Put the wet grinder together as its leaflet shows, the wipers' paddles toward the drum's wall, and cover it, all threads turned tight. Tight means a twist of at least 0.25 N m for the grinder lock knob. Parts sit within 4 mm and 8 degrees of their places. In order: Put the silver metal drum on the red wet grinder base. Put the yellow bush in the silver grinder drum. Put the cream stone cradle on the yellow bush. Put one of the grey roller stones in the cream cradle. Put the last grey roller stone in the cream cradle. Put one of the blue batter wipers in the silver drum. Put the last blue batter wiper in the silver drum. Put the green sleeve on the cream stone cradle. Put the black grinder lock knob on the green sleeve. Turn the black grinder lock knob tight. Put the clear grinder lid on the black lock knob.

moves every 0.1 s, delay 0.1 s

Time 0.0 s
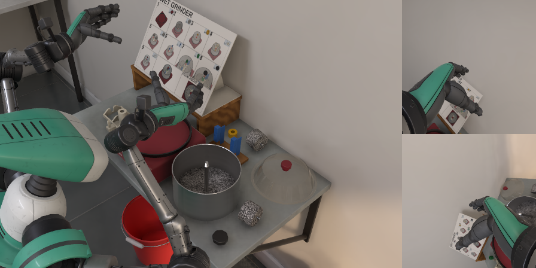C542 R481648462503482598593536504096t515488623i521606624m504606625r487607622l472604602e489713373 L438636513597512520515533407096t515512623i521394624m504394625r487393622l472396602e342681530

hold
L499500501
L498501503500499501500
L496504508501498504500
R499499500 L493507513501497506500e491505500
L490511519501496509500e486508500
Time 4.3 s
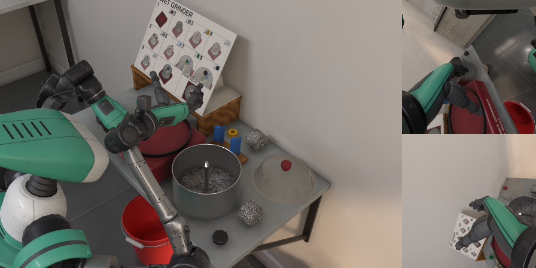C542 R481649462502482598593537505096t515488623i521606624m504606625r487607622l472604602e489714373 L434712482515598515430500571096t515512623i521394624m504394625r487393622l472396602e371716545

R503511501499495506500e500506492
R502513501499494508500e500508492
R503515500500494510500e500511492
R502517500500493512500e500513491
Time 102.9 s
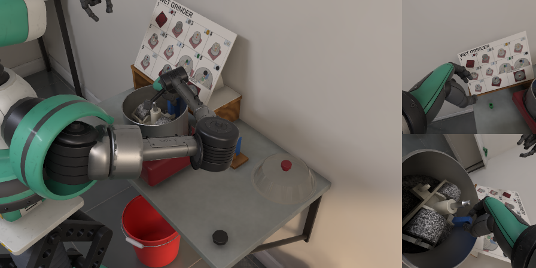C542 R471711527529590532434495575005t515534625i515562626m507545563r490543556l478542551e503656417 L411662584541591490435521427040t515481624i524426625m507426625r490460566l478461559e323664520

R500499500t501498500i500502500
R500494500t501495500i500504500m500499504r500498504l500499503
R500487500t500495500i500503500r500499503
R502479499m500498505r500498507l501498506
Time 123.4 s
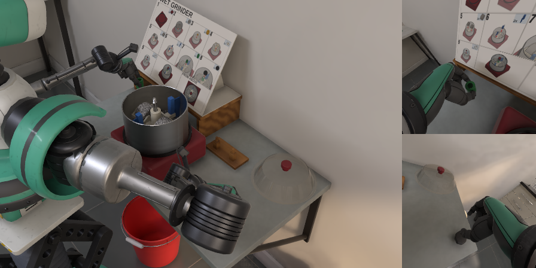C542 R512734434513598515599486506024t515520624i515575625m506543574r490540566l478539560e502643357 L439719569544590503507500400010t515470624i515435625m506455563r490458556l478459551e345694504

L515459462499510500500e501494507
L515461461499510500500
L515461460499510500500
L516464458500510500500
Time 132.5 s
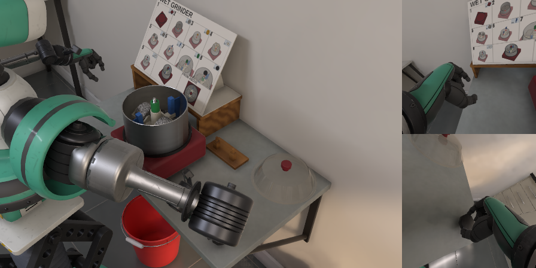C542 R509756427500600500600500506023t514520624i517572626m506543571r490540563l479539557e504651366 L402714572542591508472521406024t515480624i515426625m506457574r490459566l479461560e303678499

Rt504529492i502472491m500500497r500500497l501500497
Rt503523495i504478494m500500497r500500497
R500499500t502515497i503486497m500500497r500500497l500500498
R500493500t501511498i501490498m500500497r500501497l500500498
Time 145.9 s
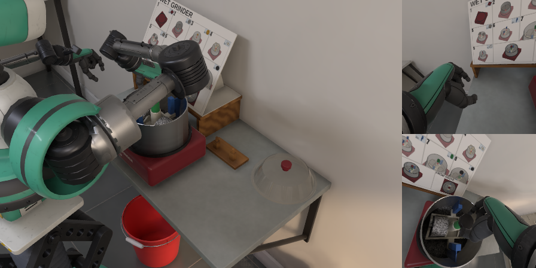C542 R459696517499600501597501523024t518519624i515573625m506545563r490543556l478542551e487626443 L402714573542591508472521406024t515480624i515426625m506457574r490459566l479461560e303678499

R500500498499559499500t497518496i502482496e464517528
R500500498499559500500t497518496i502484496
R500500498499559500500t498517497i502485497e466513520
R500500498499551500500t499511498i501490498e470506515
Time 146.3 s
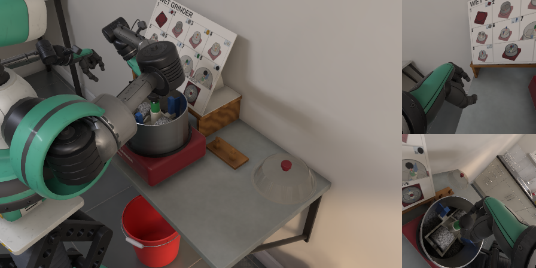C542 R459696517500600500576500435025t516518624i515572625m506545563r490543556l478542551e470634456 L402714572542591508472521406024t515480624i515426625m506457574r490459566l479461560e303678499

Rt501503500i500498500
R500500498500499500500t502500500i500501500
R500501498500470500500t502499500i500502500e519502491
R500500499500451500500t500499500i500502500e530502485
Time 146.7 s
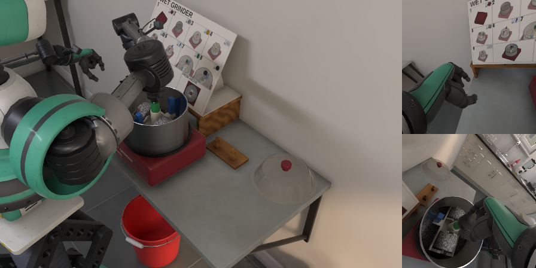C542 R459696516500600500565500424028t518516624i515573625m506545563r490543556l478542551e466634458 L402714572542591508472521406024t515480624i515426625m506457574r490459566l479461560e304678499

R500500500500443500500t499499500i500503500
R501499500500441500500t498496500i499505500m500499503r500499502l500499501
R500500499500441500500t498497500i500505500m500500506r500497503l501498505e534479473
R500499499500441501500t498499500m500500506r500498506l500499504
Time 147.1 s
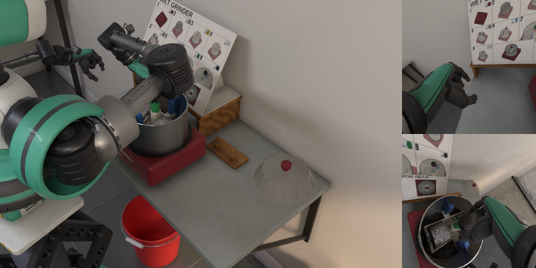C542 R459696516500600500600500503034t516513624i515578625m506544566r490541558l478540552e482630448 L402714572542591508472521406024t515480624i515426625m506457574r490459566l479461560e303678499

R500499500500442501500m500500506r500499504l501498504
R500500500500442501500i500501500m500499505l500499504e534493463
R500500500500442501500m500499504r500500502l501500504e532495460
R500500499500442501500r500500502e529499459
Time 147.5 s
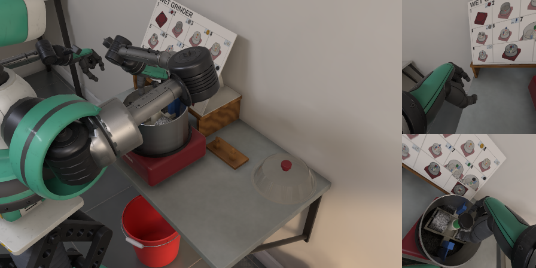C542 R459696516500600499573500569034t515513624i515580625m506544573r490540562l478539557e492626437 L402714572542591508472521406024t515480624i515426625m506457574r490459566l479461560e303678499

R501498500501443501500r500500502
R500500500501445501500r500500502l500500501e517500470
R501500500501452502500r500500502
R501498501501458502500
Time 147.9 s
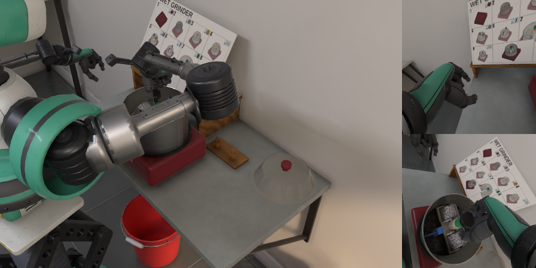C542 R459696516501600499502501600034t515513624i515581625m506543574r490540565l479539560e501626423 L402714572542591508472521406024t515480624i515426625m506457574r490459566l479461560e303678499

R501499502500461502500
R501499502500461501500i500499500
R501499502501460501500e501536504
R500500501500458501500e496543511
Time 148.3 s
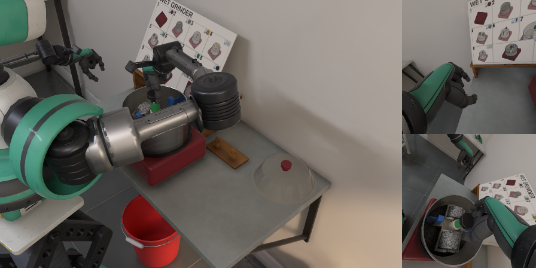C542 R459696516501600500442501582034t515513624i515580625m506543574r490540566l479539560e503634421 L402714572542591508472521406024t515480624i515426625m506457574r490459566l479461560e303678499

R501501500500452501500
R500500500500446501500
R499500501500443501500
R499499501500441500500t500503500i500497500e463503549
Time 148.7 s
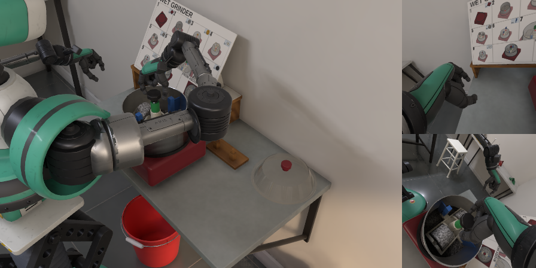C542 R459696516500600500403500523034t515513624i515580625m506543574r490540566l479539560e496645432 L402714572542591508472521406024t515480624i515426625m506457574r490459566l479461560e304678499

R499499500500441500500t500505500i500495500
R500499500500446499500i500495500
R499499500499466499500t500504500i500495500
Rt500504500
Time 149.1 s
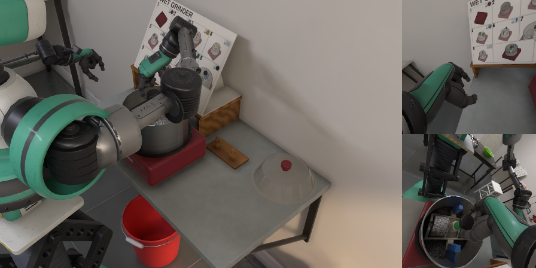C542 R459696516499600501409499458027t515517624i515575625m506543574r490540566l479539560e484645446 L402714572542591508472521406024t515480624i515426625m506457574r490459566l479461560e304678499

Rt500510498i501490498l500500499
R501499499500500499500t501527493i503475493m500500497r500500498l500500497
Rt503539486i505463485r500500497l501500497
R500499500t503534489i505467488m500500497r500500497
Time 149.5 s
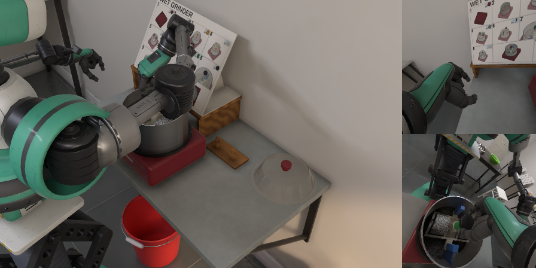C542 R459696516500600500411499454023t515520624i516573625m506543572r490540564l479539557e480644449 L402714572542591508472521406024t515480624i515426625m506457574r490459566l479461560e303678499

Rt503530491i503470490m500500497r500500497l501501498
R500499499500503500500t504527493i498474492m500500497r500500497l500500498
R500500499500511500500t506524494i497477493m500500497r500500497l500500498
R500500500500530499500t505519496i501482496m500500497r500500497l500500498e528500476
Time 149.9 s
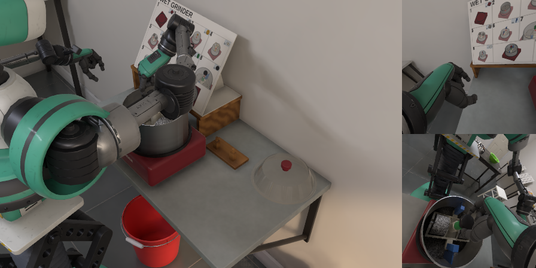C542 R459696516500600500409500459023t515520624i515572625m506543568r490540560l479540555e481645448 L402714572542591508472521406024t515480624i515426625m506457574r490459566l479461560e303678499

R501500501500547499500t503514497i502487497m500500497l500501498
R501500500500557500500t501510498i501490498m500500497r500501498l500501498
R501500499501559501500t500507499i500492499m500501498l500501498e540497449
R501500499501557500500t500509499i501490499m500501498
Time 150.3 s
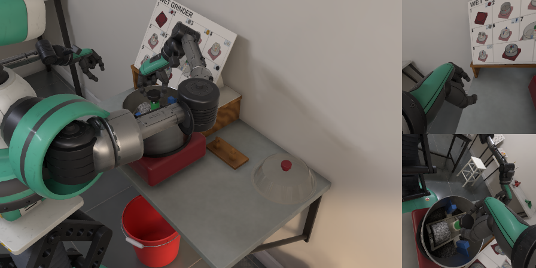C542 R459696516501600499405501530024t517520624i515574625m506544564r490541558l478541552e497645431 L402714572542591508472521406024t515480624i515426625m506457574r490459566l479461560e303678499

R502501499501555500500t501515497i502484497m500501499r499501499l500501499
R501501500501550500500t501515497i502481496
R502501499500546500500t501514497i501483496r500501499e509476482
R502501499500543500500t501513498i501484497r500501499
